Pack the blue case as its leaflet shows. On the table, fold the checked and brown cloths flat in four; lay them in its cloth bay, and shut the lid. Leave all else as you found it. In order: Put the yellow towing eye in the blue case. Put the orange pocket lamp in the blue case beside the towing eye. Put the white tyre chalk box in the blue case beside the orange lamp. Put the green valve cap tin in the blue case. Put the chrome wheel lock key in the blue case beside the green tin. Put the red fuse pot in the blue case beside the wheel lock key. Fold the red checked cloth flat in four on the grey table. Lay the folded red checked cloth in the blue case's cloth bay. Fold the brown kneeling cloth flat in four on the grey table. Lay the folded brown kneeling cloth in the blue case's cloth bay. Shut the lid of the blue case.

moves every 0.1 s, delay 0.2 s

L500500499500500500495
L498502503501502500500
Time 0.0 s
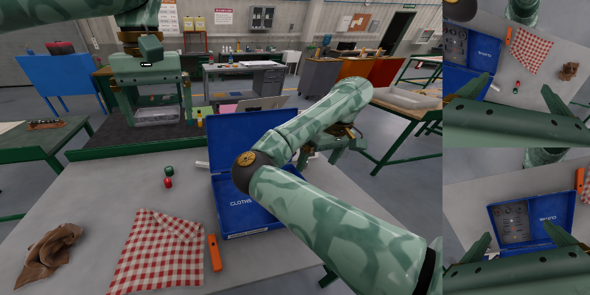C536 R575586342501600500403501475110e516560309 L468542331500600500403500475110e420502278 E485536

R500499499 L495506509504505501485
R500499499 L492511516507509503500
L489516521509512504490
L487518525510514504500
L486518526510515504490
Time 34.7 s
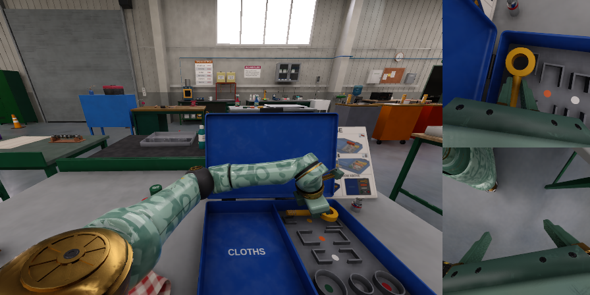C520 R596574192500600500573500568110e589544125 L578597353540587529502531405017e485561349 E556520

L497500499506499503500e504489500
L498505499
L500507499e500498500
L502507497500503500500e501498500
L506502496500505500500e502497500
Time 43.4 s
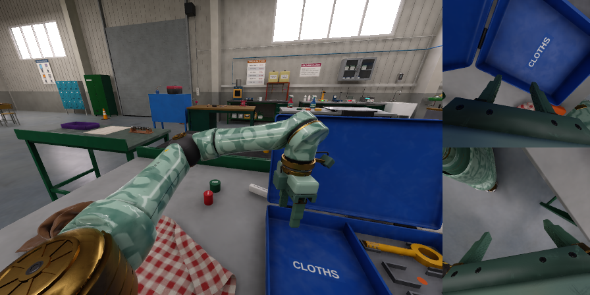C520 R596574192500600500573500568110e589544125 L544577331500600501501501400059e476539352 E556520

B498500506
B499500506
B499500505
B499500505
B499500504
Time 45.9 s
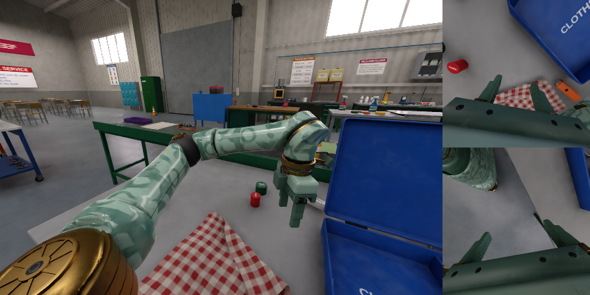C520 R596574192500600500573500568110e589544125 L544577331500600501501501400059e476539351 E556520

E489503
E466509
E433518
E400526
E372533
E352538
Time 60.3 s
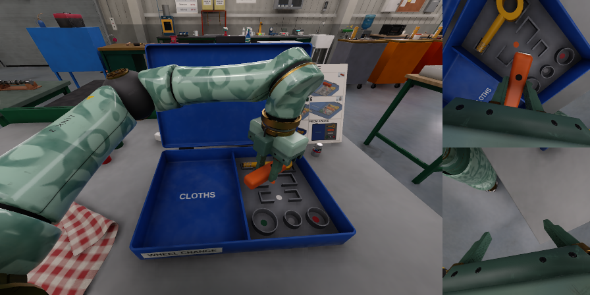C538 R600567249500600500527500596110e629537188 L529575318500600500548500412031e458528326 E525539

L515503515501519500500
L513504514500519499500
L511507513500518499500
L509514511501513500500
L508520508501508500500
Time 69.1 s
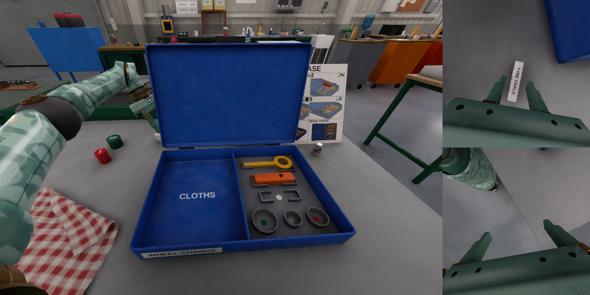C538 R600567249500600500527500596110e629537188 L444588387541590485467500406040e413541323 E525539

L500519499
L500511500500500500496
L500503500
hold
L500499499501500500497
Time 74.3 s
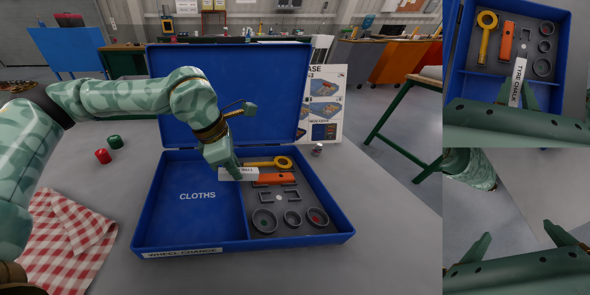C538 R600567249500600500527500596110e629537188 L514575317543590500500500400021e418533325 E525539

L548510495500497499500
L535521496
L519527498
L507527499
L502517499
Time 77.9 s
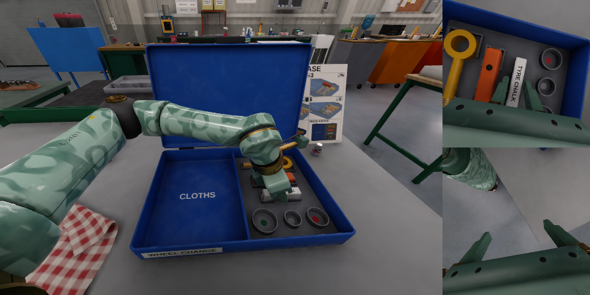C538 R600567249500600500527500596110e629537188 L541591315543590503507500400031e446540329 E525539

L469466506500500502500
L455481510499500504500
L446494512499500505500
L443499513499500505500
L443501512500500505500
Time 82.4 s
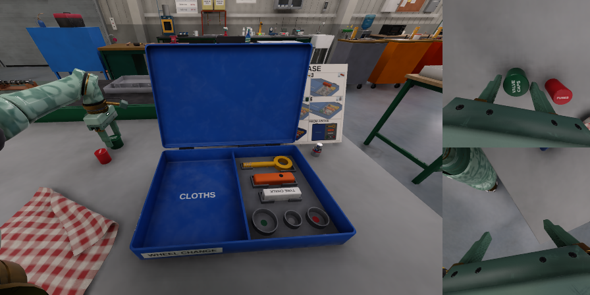C538 R600567249500600500527500596110e629537188 L395594380500600500506500400060e388539307 E525539

hold
L500500500500500500495
hold
L500499499500500500495
hold
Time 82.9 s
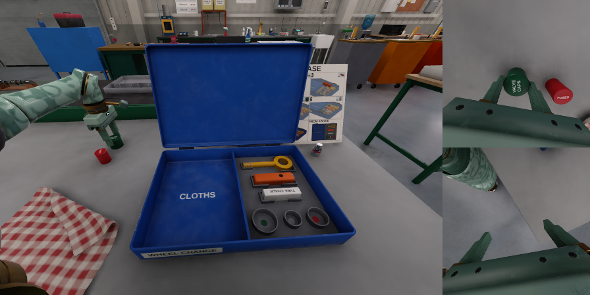C538 R600567249500600500527500596110e629537188 L394594380500600500506500400050e388539307 E525539

hold
L500500500500500500495
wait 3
L500487499
L500473499
L503459496
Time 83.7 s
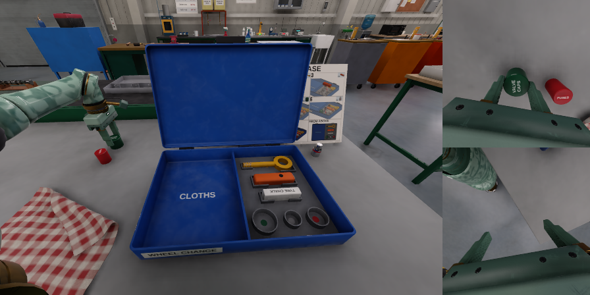C538 R600567249500600500527500596110e629537188 L394594380500600500506500400048e388539307 E525539

L508454491
L518461480
L529476468
L536489461
L539496460
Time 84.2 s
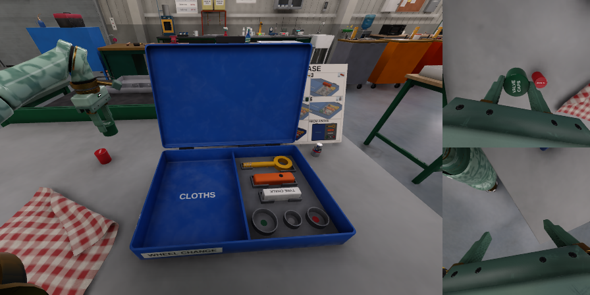C538 R600567249500600500527500596110e629537188 L399575374500600500506500400048e386534305 E525539

L542499461499500499500
L544500462
L546500464
L547500467
L549500470
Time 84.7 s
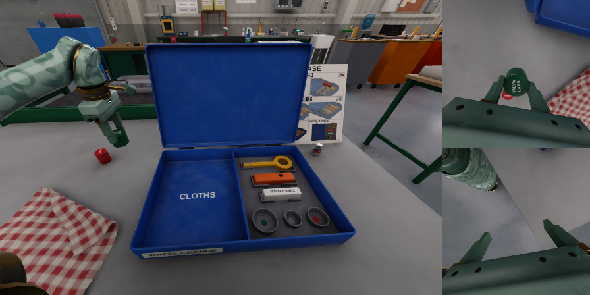C538 R600567249500600500527500596110e629537188 L422573353499600501506501400048e379537297 E525539

L550500472
L551500472e513491516
L551500473e517489519
L551500473e521489521
L551500474
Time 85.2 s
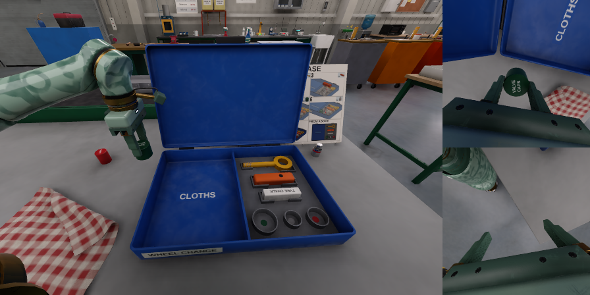C538 R600567249500600500527500596110e629537188 L447573338499600501506501400048e385534304 E525539

L552499474
L551500473
L552500473
L551500473
L551501473
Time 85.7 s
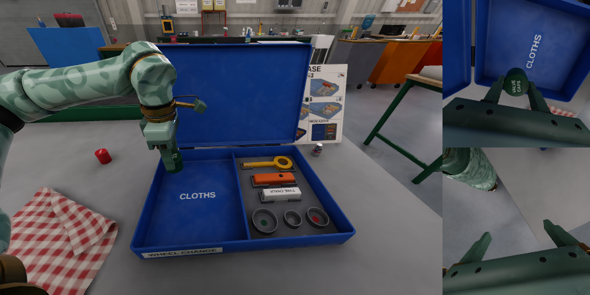C538 R600567249500600500527500596110e629537188 L473573325499600501506501400048e402530317 E525539

L551501473
L551500473
L552500474
L551500474
L551500473
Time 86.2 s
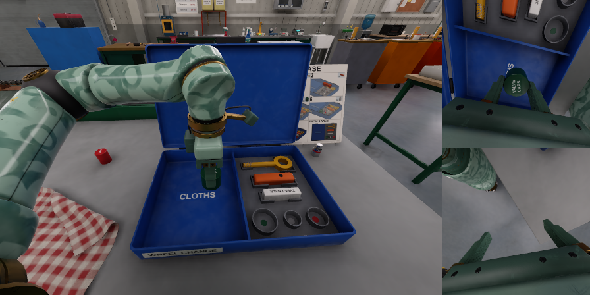C538 R600567249500600500527500596110e629537188 L496573313499600501506501400048e423528325 E525539

L551500473
L549503474
L539512479
L527522485
L514527492
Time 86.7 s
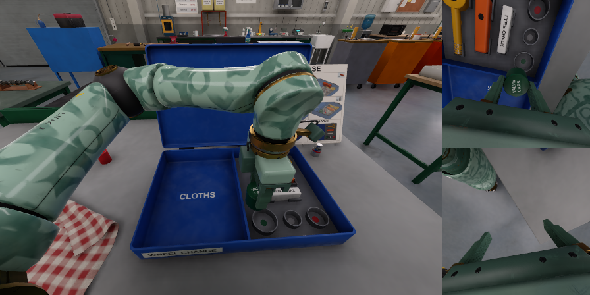C538 R600567249500600500527500596110e629537188 L521574300499600501506501400048e452527327 E525539

L505526497
L501516499
hold
hold
L499500499
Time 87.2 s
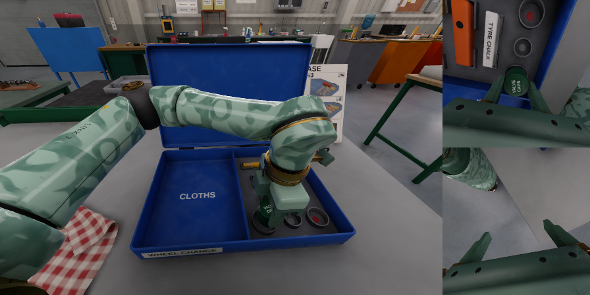C538 R600567249500600500527500596110e629537188 L527585297500600500506500400048e460534327 E525539

hold
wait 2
L498505500
L497511500
L497516500
L499515500
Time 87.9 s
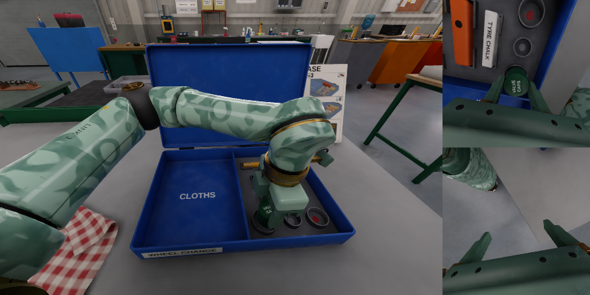C538 R600567249500600500527500596110e629537188 L526587297500600500506500400048e460536327 E525539

L499509500
hold
hold
hold
R498501512502504501497 L500500500500500500510
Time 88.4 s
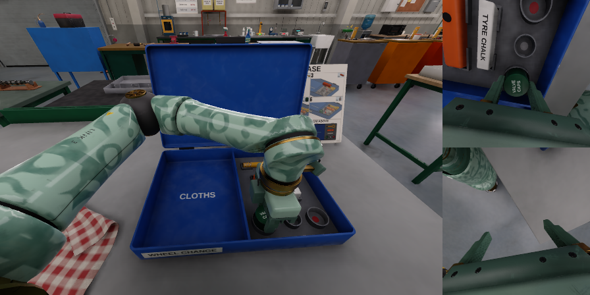C538 R600567249500600500527500596110e629537188 L526591297500600500506500400048e459538327 E525539

R496502526504508503500 L500498500
R494504540505511505495 L500488500
R493504549506514506489 L497475500
R493504554508516506500 L486467505
R493504555508517506495 L472468512
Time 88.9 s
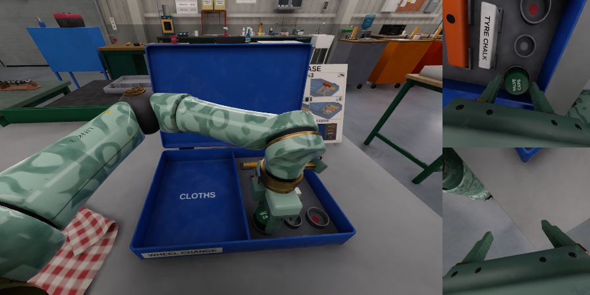C538 R599568264495600506542496591096e629538199 L525587297500600500506500400058e459535327 E525539

R492504555508516506500 L459480518
R492504556509516506494 L451492521
R493504556509517506500 L448499522
R494504556508517506494 L447500522
R494504556508516507500 L447500523
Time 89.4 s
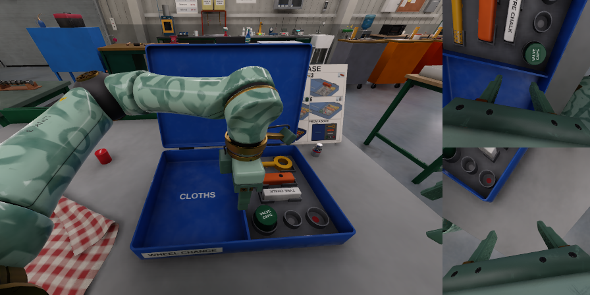C538 R596571293489597522567491574085e627544218 L505578307501600500506500400058e435530328 E525539

R494504556509516506495 L447500523
R494504555509517506500 L448500523
R494504555508517506494 L448500522500500501503
R494503556508517506500 L448500523
R495503556509517506495e476513534 L447501523
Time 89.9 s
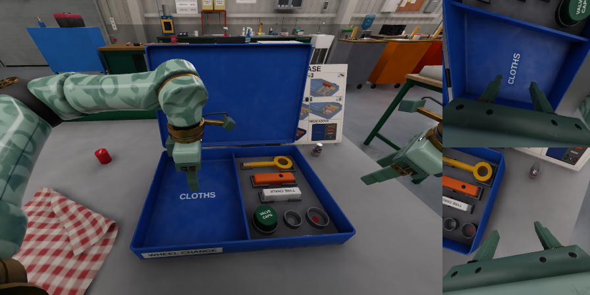C538 R593574322487592538586491550068e619550236 L479578319501600500506500400060e406531319 E525539

R495503555509517506500e474513533 L447500523
R495503555509516506495 L448500523
R495503555508516506500 L448500523
R495504553508516505497e469496529 L447500524
R496502543507514504500 L447500524
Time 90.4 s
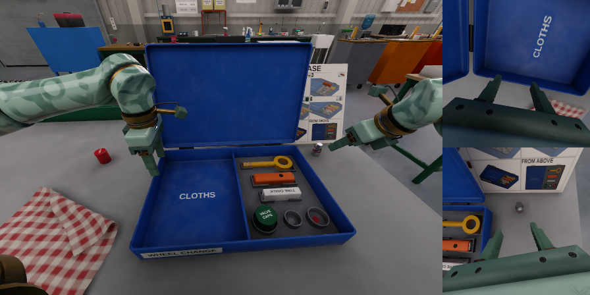C538 R591576350491584553598497522058e605554254 L452578331501600500506500400061e385535304 E525539

R498500532506510503500 L447500523
R500499517504506502500 L447500523
R500499506 L447500523
L447500523
L447500523
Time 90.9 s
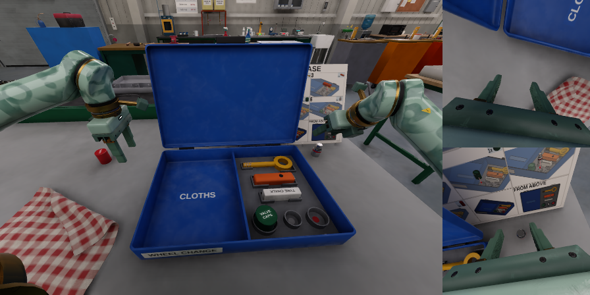C538 R590577364496580560600500506055e596553262 L425578344501600499506499400061e376539292 E525539

L448500523
L450501522501499501500
L457500519
L467500514
L482500508
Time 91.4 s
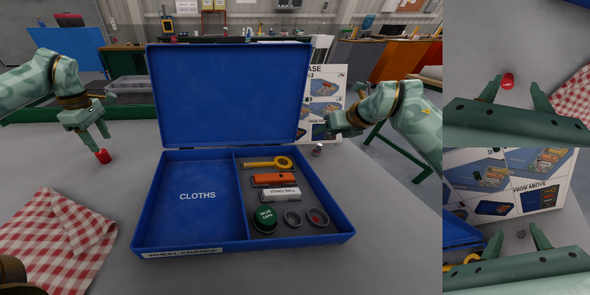C538 R590577364496579561600500506055e596553262 L402578354501600500507500400061e374540289 E525539

hold
hold
hold
hold
R502510500500500500494
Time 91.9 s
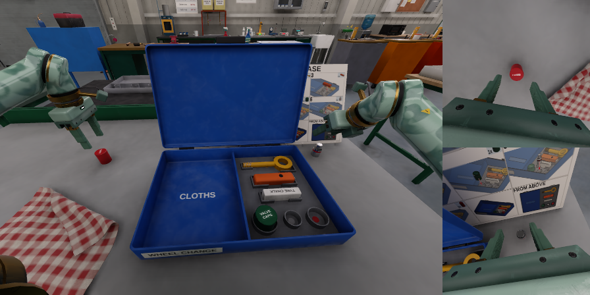C538 R590577364496579561600500506055e596553262 L396578358500600500507500400061e374540290 E525539

R504521500
R504528500500500500493
R503527499500500500493
R501524499500500500493
R501520500
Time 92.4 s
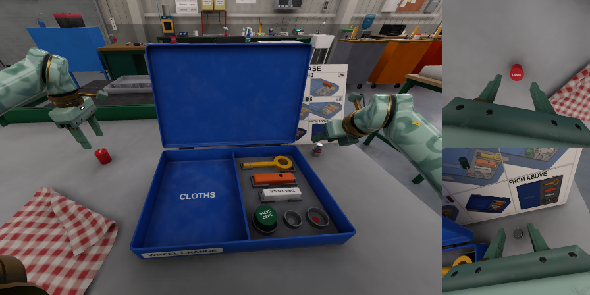C538 R592587365496580560600500506042e596558261 L396578358500600500507500400061e374540290 E525539

R500512500
hold
hold
R500499499500500500493
hold
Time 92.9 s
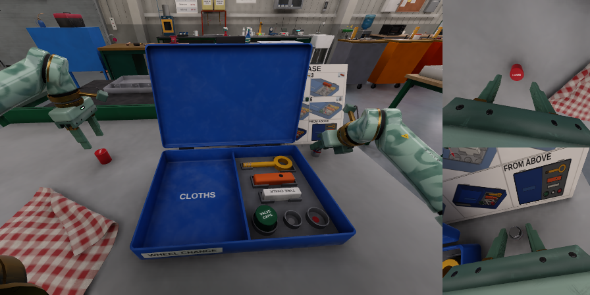C538 R592593365496580560600500506039e595561260 L396578358500600500507500400061e375540290 E525539

R500500499500500500493
hold
R500500499500500500493
hold
R500500500500500500493
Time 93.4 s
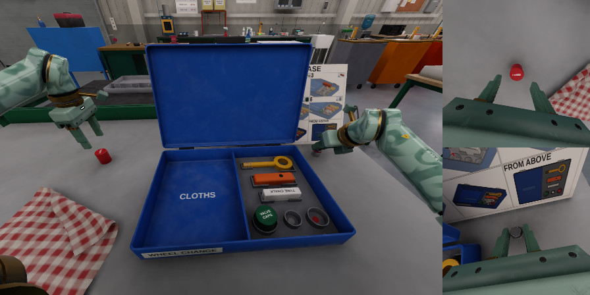C538 R592593365496579561600500507028e595561260 L396578358500600500507500400061e375540290 E525539

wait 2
R500488499
R500475499
R498459497
R494453492500499500500
R488460484500493500500
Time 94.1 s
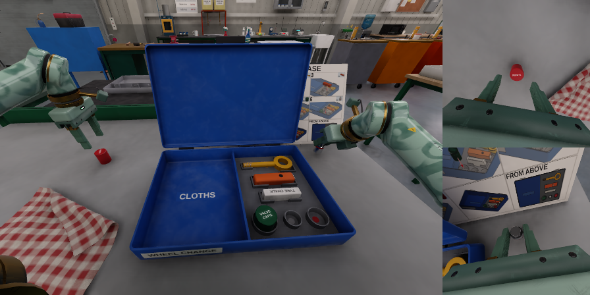C538 R592587364496580560600500506028e596558260 L396578358500600500507500400061e374540290 E525539

R482474476500488500500
R477488468500484500500
R473495464500482500500
R471499461500481500500
R470499460500481500500
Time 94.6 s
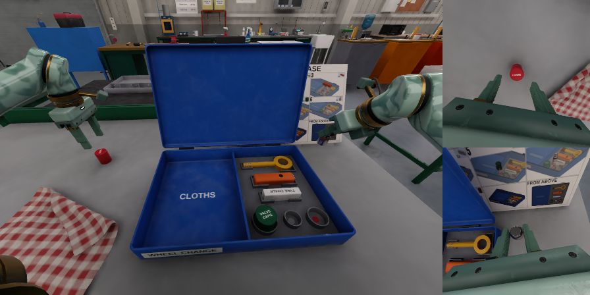C538 R582572352484579559596499526028e605554254 L396578358500600500507500400061e374540290 E525539

R470500459499480500500
R470500459499480500500
R471501459499481501500
R471500459500481501500e508510487
R471500459500481500500
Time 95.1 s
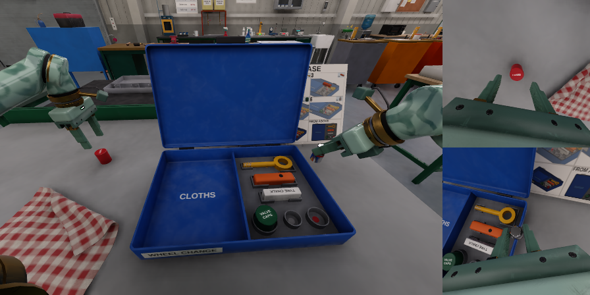C538 R568572334468580551584499554028e611556246 L396578358500600500507500400061e374540290 E525539

R470500459500481500500
R471500459499481500500
R471500459499481501500
R472501460500481501500
R475504463500482500500
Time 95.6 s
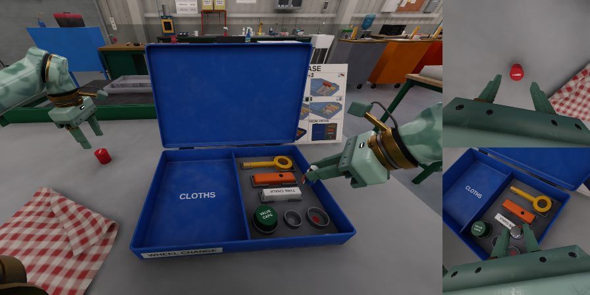C538 R551572311452580536559500580028e616560239 L396578357500600500507500400061e374540290 E525539

R481513471500487500500
R487521481500492500500
R493525491
R498523497
R500515499
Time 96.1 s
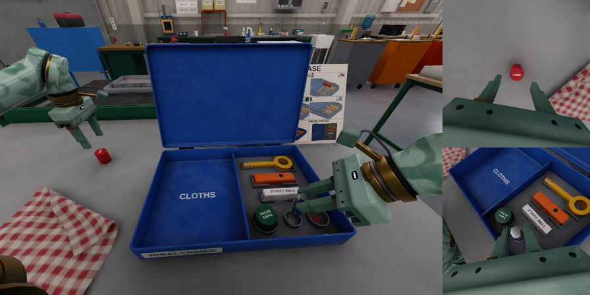C538 R542580299446580526542499591028e616565235 L396578357500600500507500400061e374540290 E525539

hold
hold
hold
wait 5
R500499500
hold
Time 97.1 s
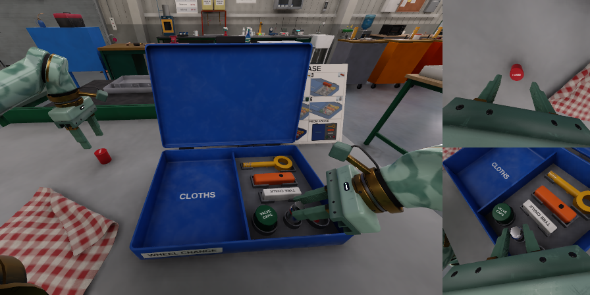C538 R542584299446580526542499591028e616567234 L396578357500600500507500400061e374540290 E525539

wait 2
R500506500
R499512501
R499516501
R500515500
R500510500
hold
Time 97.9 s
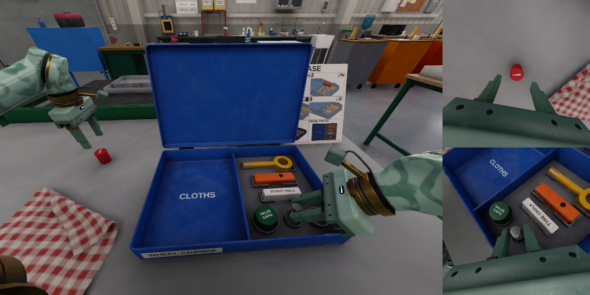C538 R542588299446580526542499591028e616569233 L396578357500600500507500400061e374540290 E525539

R499503500499500500500
hold
hold
R499503500500500500510 L500499500500501500500
R499501500 L500499500500502500500
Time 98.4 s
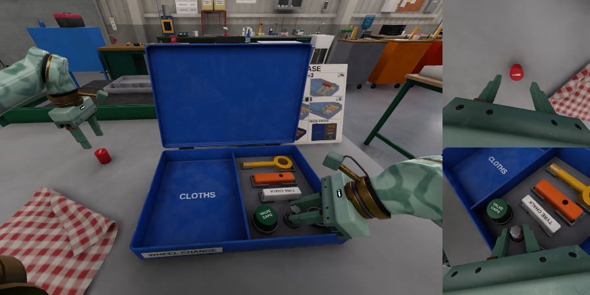C538 R543590299445580526542500591028e616570233 L396578358500600500507500400061e374540290 E525539

R499491500
R501476498499500499500
R508466490498500497500e505480505
R516463481497500494506e509473499
R526467471496500490500e515468490
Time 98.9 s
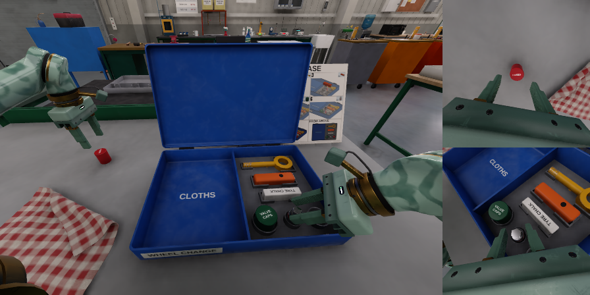C538 R543584299446580525542500591038e617565234 L396578357500600500505500400061e375540290 E525539

R532475464495500487503
R536480461494500486500
R537481461493500486504
R537480460493500486500
R537480460493500486503
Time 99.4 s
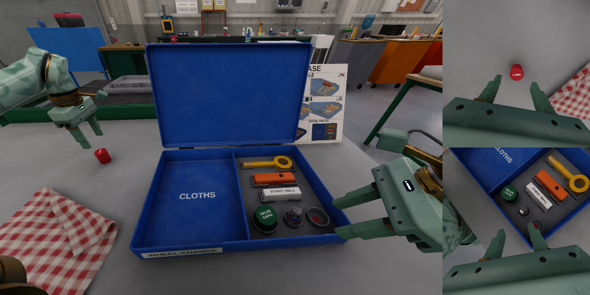C538 R557569283462591519543499590051e624549225 L396578357500600500505500400061e374540290 E525539

R537480460493500486500
R537479460493499486504
R537479460493500486500
R535480462493500486500
R529484468494500488500
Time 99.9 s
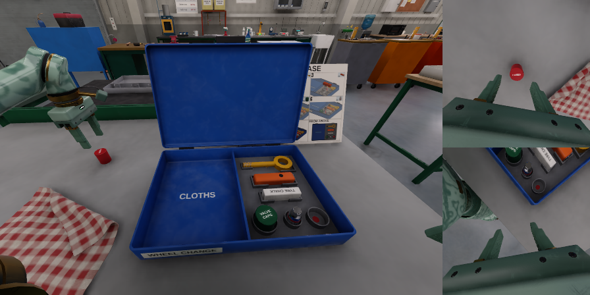C538 R576559262485599508542499591058e628534208 L396578357500600500505500400061e374540290 E525539

R521488476495500491500
R512493487
hold
R501499499
hold
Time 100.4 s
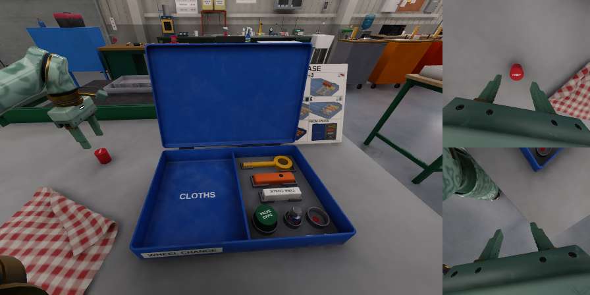C538 R587552250500600500542500591058e628528199 L396578357500600500505500400061e374540290 E525539

L500501500500500500496
L500510499
L499521499500500500495
L499526498
L500526499500500500496
